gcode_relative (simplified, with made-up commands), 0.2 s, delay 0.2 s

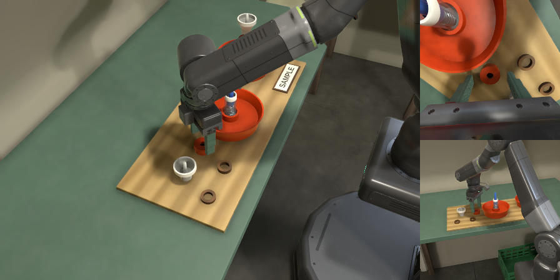R 539 264 50, 0 -1 -100, -82 57 0, 64. Camera 234 781 721, 32 -58 -75, -89 -46 -2

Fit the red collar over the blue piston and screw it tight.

G91 G1 X0.7 Y0.1 Z-4.2
